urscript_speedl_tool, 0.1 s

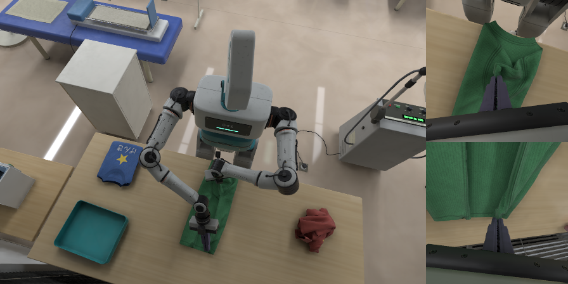R 2 1279 82, 11 77 -63, 95 -28 -18, 2. L 59 1266 412, 4 100 8, 99 -6 16, 3. Base. Camera 2100, 2 89 46, 100 -2 0

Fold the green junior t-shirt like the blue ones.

speedl(in_tool([0.019, -0.010, 0.020, -0.05, 0.00, 0.08]), a=5) # right
rq_move(253) # right
speedl(in_tool([0.000, -0.015, 0.066, -0.05, -0.07, -0.23]), a=5) # left
rq_move(252) # left
set_base([0.000, 0.000, 0.00])
